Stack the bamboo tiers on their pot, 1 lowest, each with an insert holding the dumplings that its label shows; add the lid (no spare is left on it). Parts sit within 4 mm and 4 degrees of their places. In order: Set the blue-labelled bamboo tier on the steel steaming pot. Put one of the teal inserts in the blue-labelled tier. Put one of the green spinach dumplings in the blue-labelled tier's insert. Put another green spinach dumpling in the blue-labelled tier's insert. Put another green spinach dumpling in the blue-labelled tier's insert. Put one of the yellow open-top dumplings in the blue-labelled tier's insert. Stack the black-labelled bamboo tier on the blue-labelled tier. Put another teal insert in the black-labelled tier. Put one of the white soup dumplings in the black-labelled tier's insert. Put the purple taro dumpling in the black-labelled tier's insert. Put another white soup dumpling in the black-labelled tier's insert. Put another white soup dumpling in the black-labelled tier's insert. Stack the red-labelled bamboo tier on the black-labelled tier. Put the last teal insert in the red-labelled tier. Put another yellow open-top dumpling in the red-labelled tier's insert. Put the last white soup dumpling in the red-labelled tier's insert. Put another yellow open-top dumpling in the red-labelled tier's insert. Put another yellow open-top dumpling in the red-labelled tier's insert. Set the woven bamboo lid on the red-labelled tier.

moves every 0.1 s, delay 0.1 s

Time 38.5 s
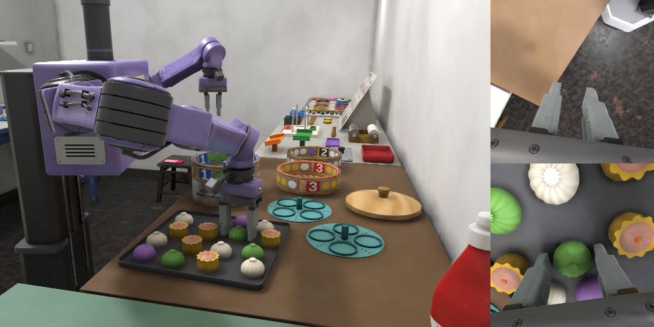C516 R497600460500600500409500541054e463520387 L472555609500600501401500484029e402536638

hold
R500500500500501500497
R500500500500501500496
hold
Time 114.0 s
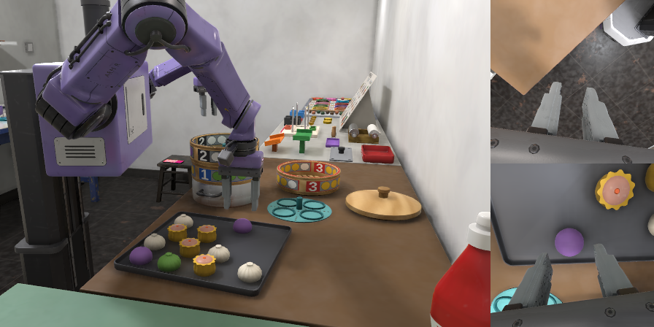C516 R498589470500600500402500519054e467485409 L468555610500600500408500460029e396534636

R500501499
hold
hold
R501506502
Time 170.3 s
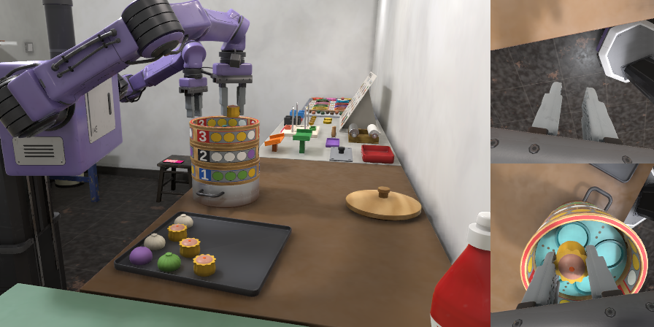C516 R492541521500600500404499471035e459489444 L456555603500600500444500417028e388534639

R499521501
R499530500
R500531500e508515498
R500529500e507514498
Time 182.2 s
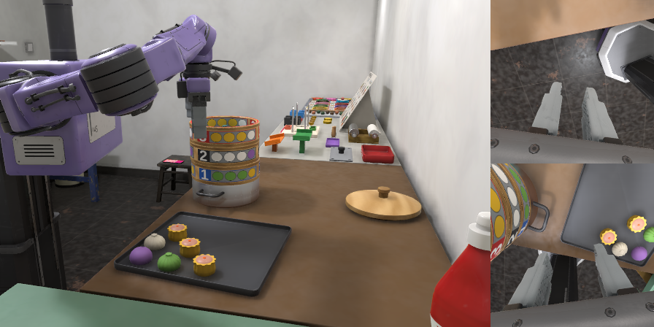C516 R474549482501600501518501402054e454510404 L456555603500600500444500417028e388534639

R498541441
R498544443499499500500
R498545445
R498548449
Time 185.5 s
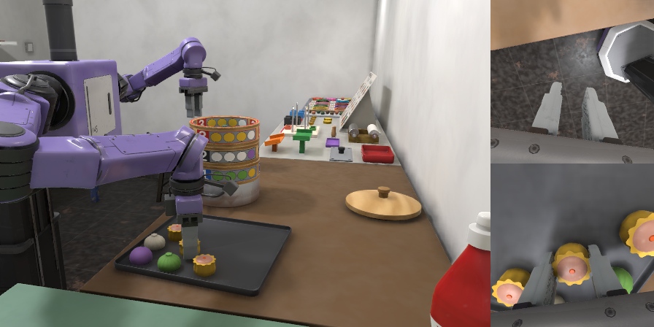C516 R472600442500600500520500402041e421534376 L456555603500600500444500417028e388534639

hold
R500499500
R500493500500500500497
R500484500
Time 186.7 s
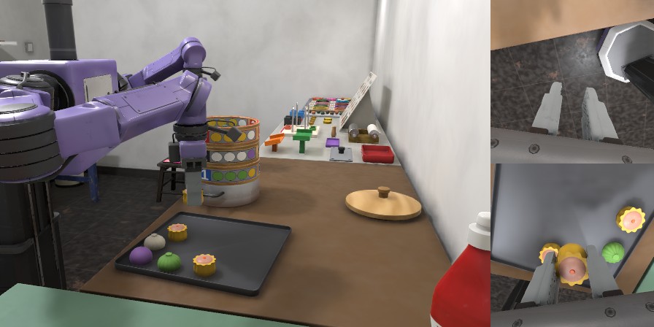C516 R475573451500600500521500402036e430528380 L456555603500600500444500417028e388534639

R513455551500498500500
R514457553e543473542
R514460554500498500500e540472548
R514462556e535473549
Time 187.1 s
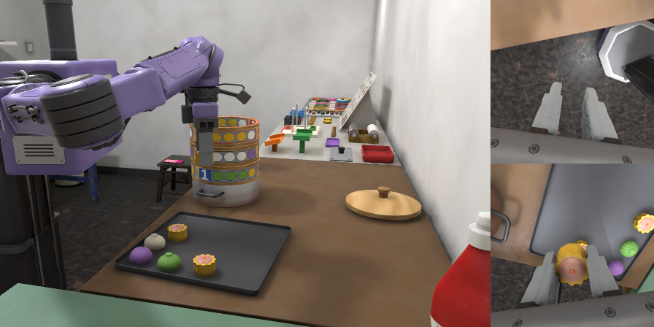C516 R479557468500600500523500403036e447519392 L456555603500600500444500417028e388534639

R515465557500498500500e531473553
R515467559e527475557
R515470560501498500500
R516474562
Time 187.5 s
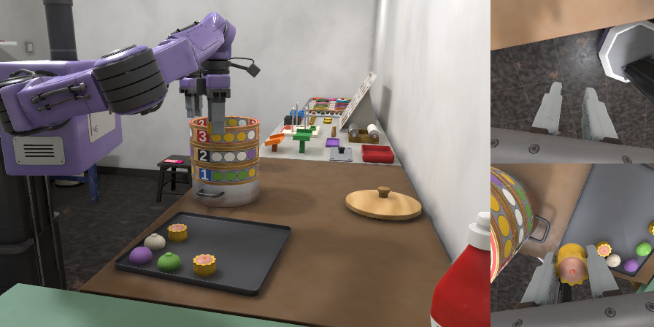C516 R484544487500600499525499403036e458509411 L456555603500600500444500417028e388534639

R517478563501498500500
R517483565501498499500e510488566
R517491566501498499500e507496569
R517498566501498499500e503503570
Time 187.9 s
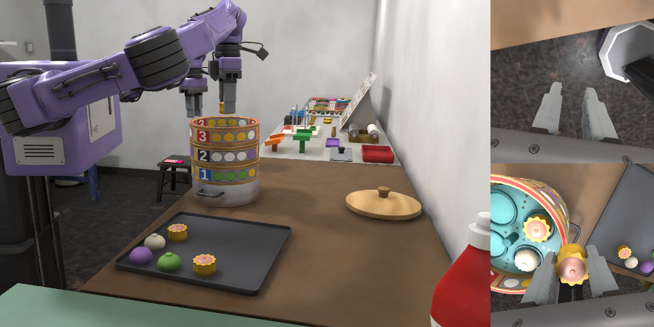C516 R490536509499600499527499404036e464502433 L456555603500600500444500417028e388534639

R517508562e499509567
R516515555501498499500
R512518541
R508516527
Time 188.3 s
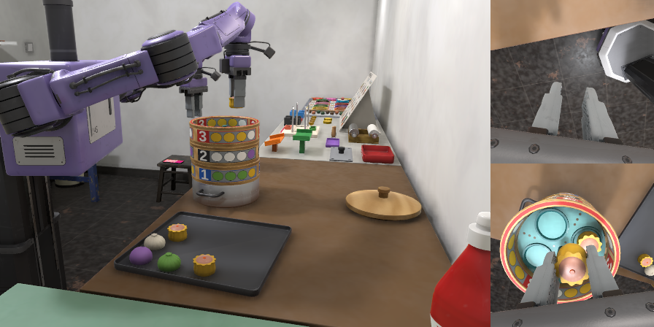C516 R496537531499600499529499404036e464503456 L456555603500600500444500417028e388534639

R505510513
hold
hold
hold
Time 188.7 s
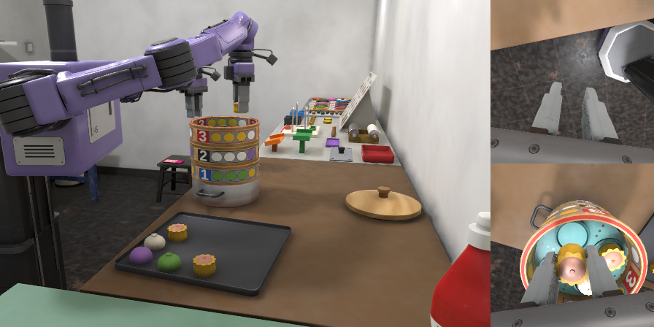C516 R498541538500600500530500404036e463506464 L456555603500600500444500417028e388534639

hold
R501511500
R501521499
R501531499
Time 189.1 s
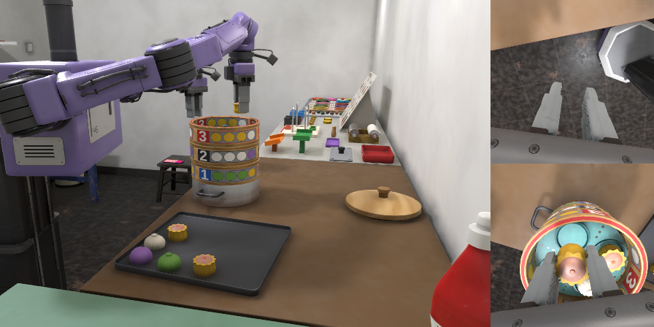C516 R498541538500600500530500404036e463506464 L456555603500600500444500417028e388534639

R501532499e507520496
R501529500
R500524500
R500517500
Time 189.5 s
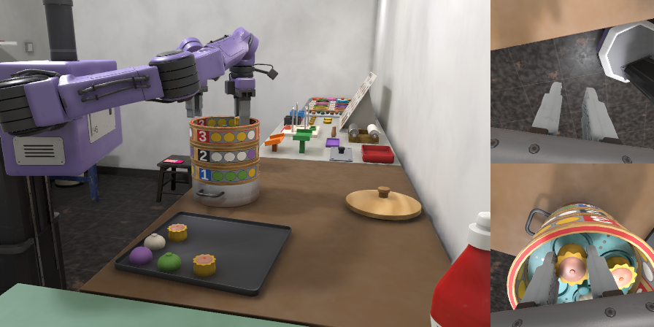C516 R498552538500600500530500404036e465512462 L456555603500600500444500417028e388534639

R500511499
R500505499
R500503500500500500514
hold
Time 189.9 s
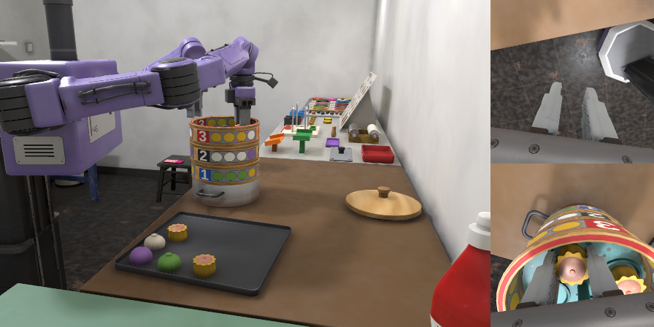C516 R499557538500600500530500404036e466515461 L456555603500600500444500417028e388534639

hold
hold
R499499499
R499493499
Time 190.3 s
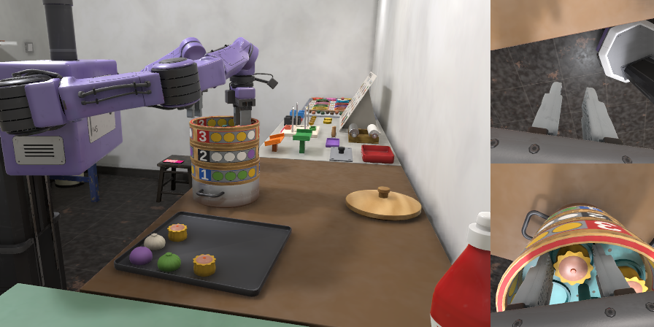C516 R499557538500600500530500404050e466515461 L456555603500600500444500417028e388534639

R500484499
R500469499
R499456497500501500504e494476504
R498448488500504500500e495473497
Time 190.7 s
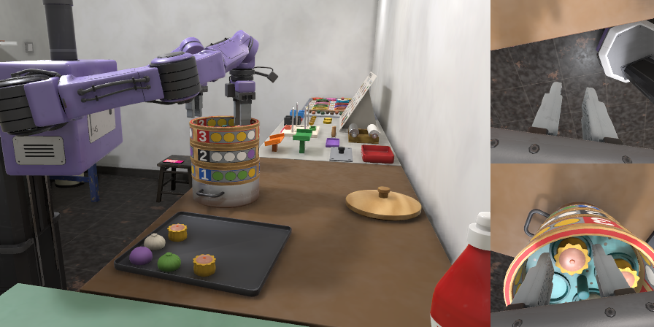C516 R498551537500600500530500404053e465512462 L456555603500600500444500417028e388534639

R496449478500508500500
R496460463500514500500
R494474452500518501500
R493491444500521501500
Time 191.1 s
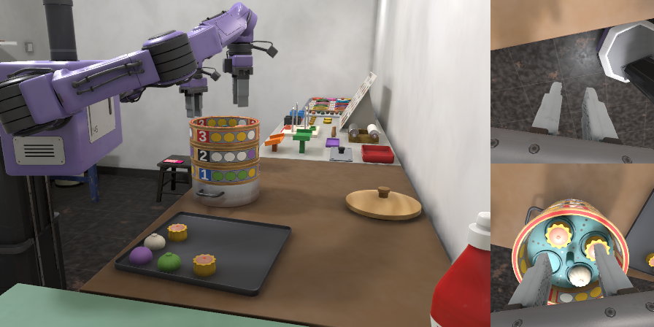C516 R497534530501600500519500402054e463503457 L456555603500600500444500417028e388534639

R492504441500522501500e499494437
R491514440499523501500e497501437
R491520440499524501500e494506438
R491525440499524501500e489507438
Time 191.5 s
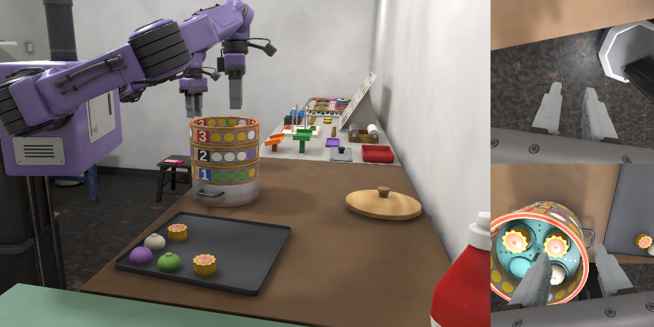C516 R494535510501600500493501400054e463499437 L456555603500600500444500417028e388534639

R491529440500523501500e486511440
R491532439500523501500e482514441
R491534440500523501500e479517444
R491536440499523501500e476519447
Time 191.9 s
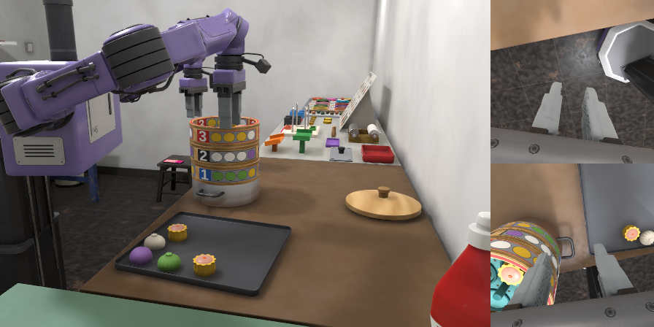C516 R491545489501600501466501406054e459502416 L456555603500600500444500417028e388534639

R492537442499523501500
R492538442499522501500
R492538443500522500500
R491538443500522500500
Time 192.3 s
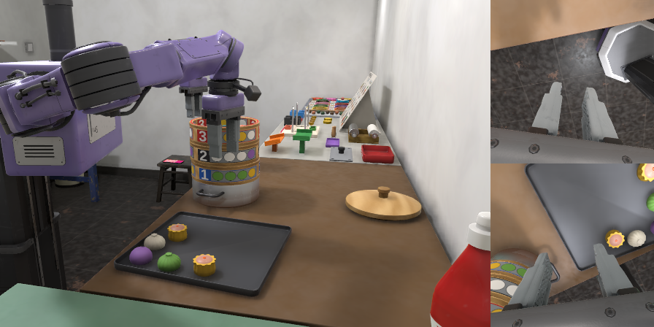C516 R489557469500600500442500418054e450509398 L456555603500600500444500417028e388534639

R491539444499522500500e464524464
R492539445499521501500
R492539445499521501500
R492539445500521500500
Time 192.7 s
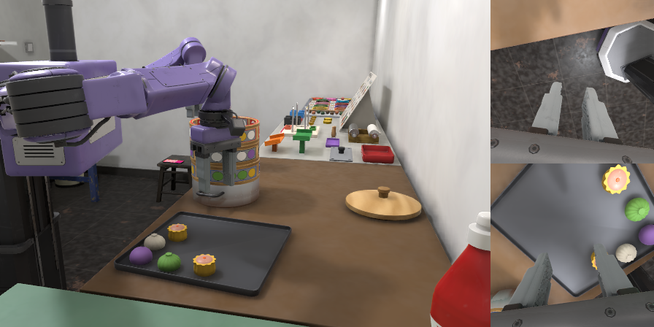C516 R486571450500600500423500436054e437517385 L456555603500600500444500417028e388534639

R492539446500521500500
R492538449500520500500
R493534453499518500500
R495527464499514500500
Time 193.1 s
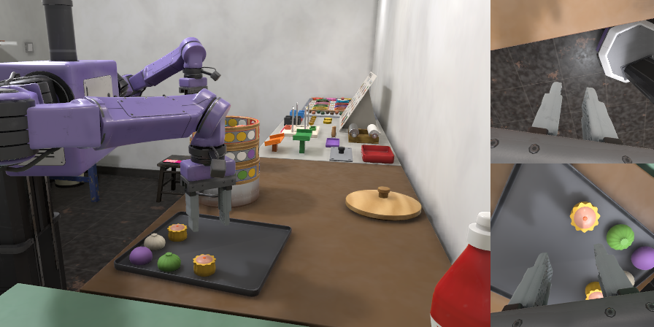C516 R483584432500600501410500457054e422523376 L456555603500600500444500417028e388534639

R497518475499510500500
R498510487
hold
hold
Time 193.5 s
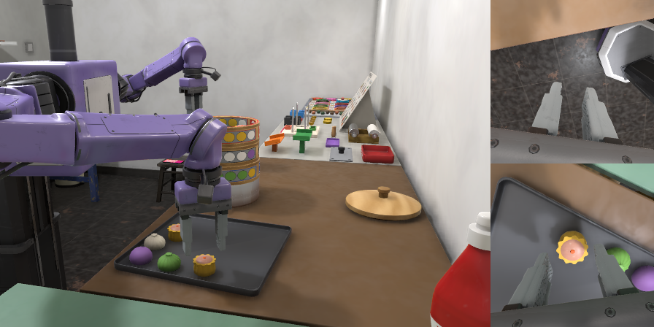C516 R482590424500600500406500467054e415525374 L456555603500600500444500417028e388534639

hold
R501510501
R501520501
R500527501
R500525500
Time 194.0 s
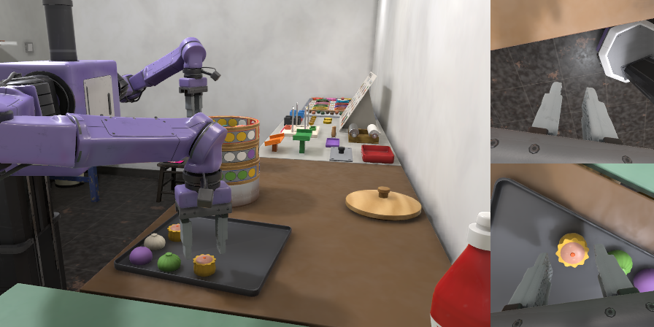C516 R482593424500600500406500467054e416525374 L456555603500600500444500417028e388534639

R500518500
R500511500
hold
hold
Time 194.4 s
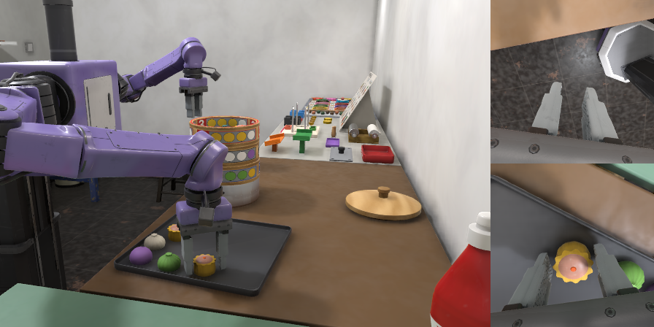C516 R482600424500600500406500467054e417526374 L456555603500600500444500417028e388534639

R500500500
R500500500500500499497
hold
hold
R500500500500500500497
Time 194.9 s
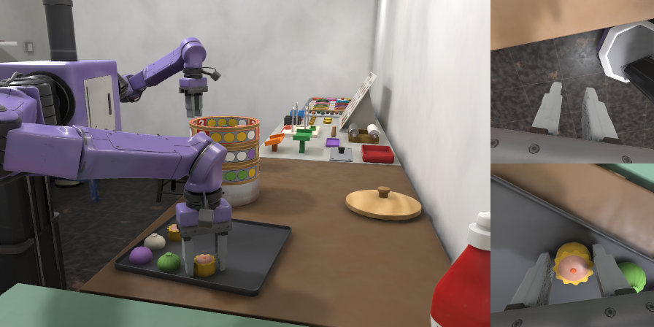C516 R482601424501600500406500467051e417526374 L456555603500600500444500417028e388534639

hold
R500500500500500500497
hold
R499500500500500500497
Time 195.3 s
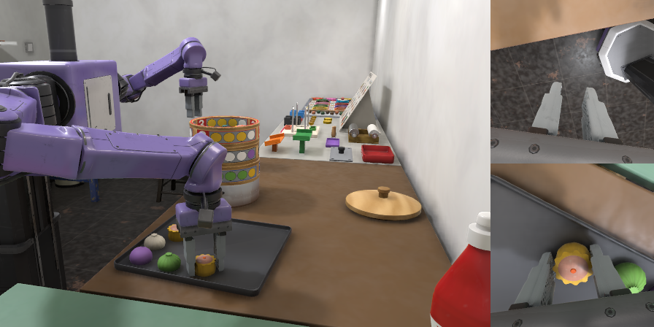C516 R482601424501600500406500467045e417526374 L456555603500600500444500417028e388534639

hold
R500500500500500500497
hold
hold
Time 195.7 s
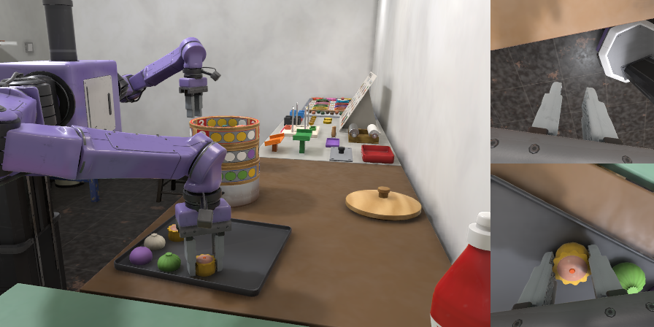C516 R482601424501600500406500467040e416526374 L456555603500600500444500417028e388534639

R500498500
R500492500
R500483501500500500497
R500468501500500500496
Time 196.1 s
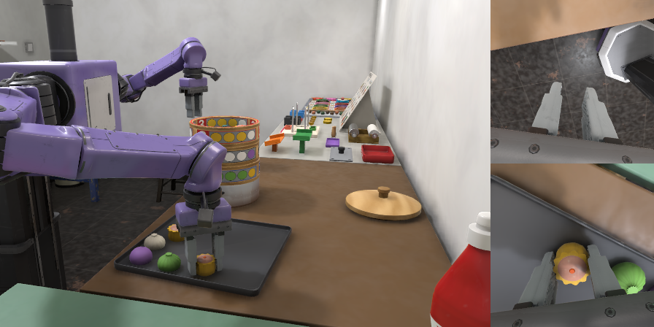C516 R482600424501600500406500467039e416526374 L456555603500600500444500417028e388534639

R499454503
R500443512
R499440524e513490504
R499443538500501501500
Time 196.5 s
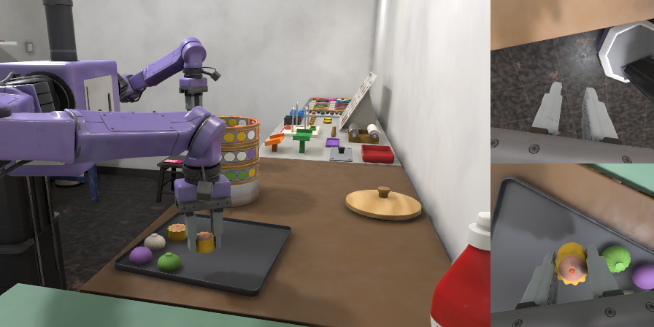C516 R482586425501600500406501467036e415524374 L456555603500600500444500417028e388534639

R499448547
R500454553
R500457557
R499461559
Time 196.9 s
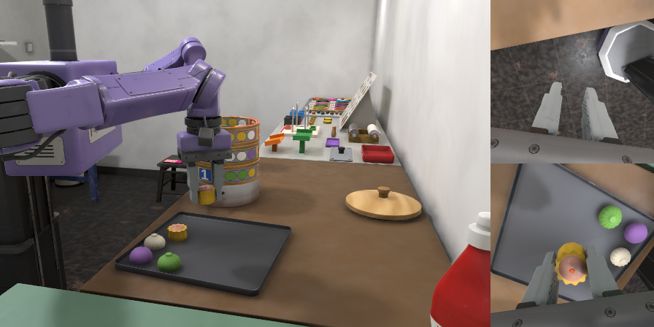C516 R482568439501600500405500468036e425518378 L456555603500600500444500417028e388534639

R499464561e541472532
R498467563e540473536
R499469564e538473541
R499471565e535472545
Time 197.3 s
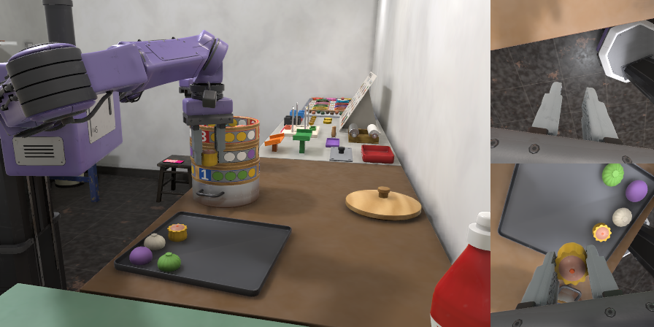C516 R482555460500600499405500468036e439509388 L456555603500600500444500417028e388534639

R499473565501501500500e532472550
R499476566e528473553
R499478567e525476556
R499481568e521479558
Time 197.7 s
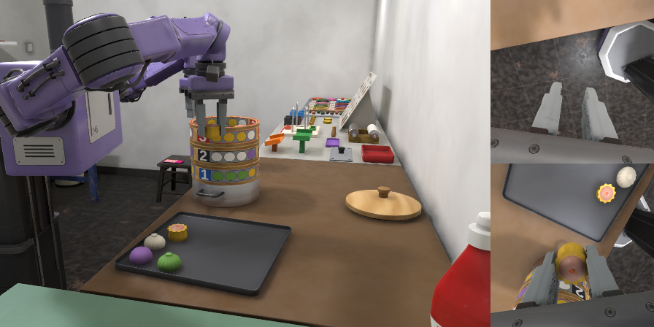C516 R481545482500600499405500469036e451499405 L456555603500600500444500417028e388534639

R499483569e518483562
R500486570e514486564
R500489571e511490566
R500493571501501499500e507494567
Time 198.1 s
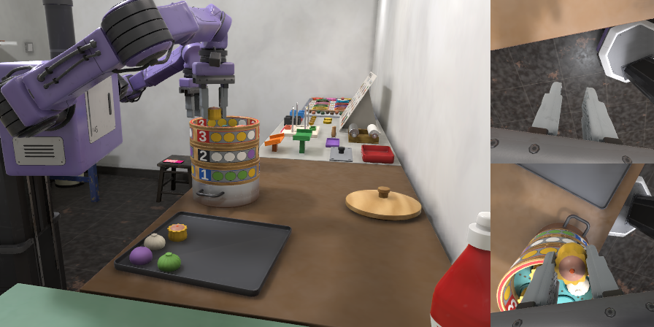C516 R481539506500600499405499469036e458492426 L456555603500600500444500417028e388534639

R499498570e503498568
R499504567e500504565
R500508561e497508561
R501509548e496509547
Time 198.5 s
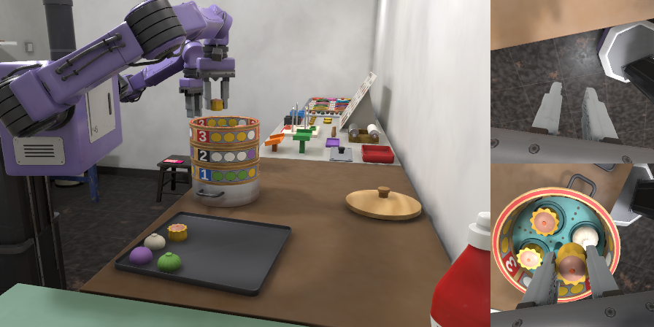C516 R481538530500600499405500470036e459490449 L456555603500600500444500417028e388534639

R501508533e497509532
R501505517
hold
hold
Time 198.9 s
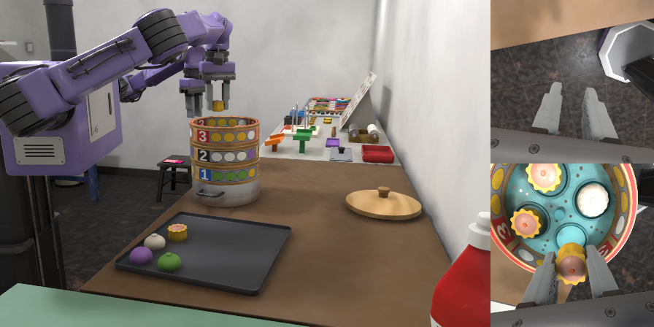C516 R481540544500600499405500470036e458493463 L456555604500600500444500417028e388534639

hold
hold
R501511500
R502521501500501500500
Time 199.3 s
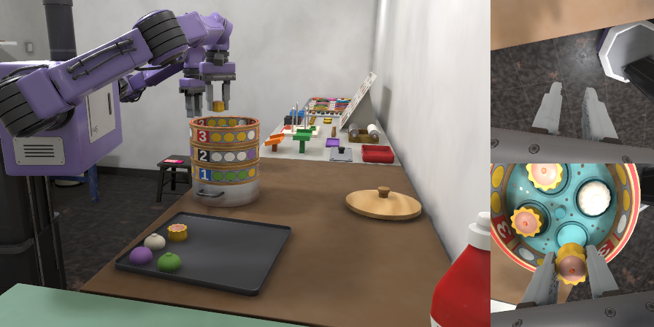C516 R481541544500600500405500470036e458493463 L456555603500600500444500417028e388534639

R502530500
R501531500
R500529500
R500524500e506513498
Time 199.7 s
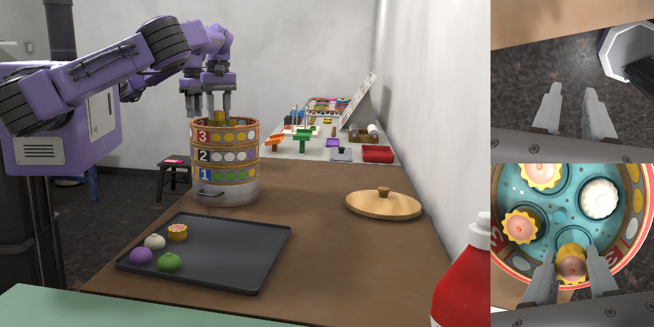C516 R481549544500600500404500471036e460496463 L456555603500600500444500417028e388534639

R500518499
R500511499
R500506499
R500503500500500500514
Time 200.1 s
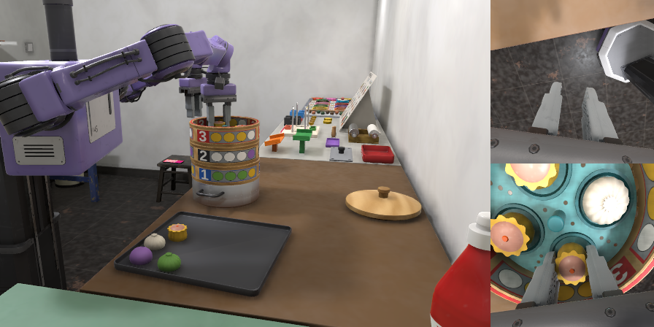C516 R481556544500600500404500471036e461500462 L456555603500600500444500417028e388534639

hold
hold
hold
R500498499
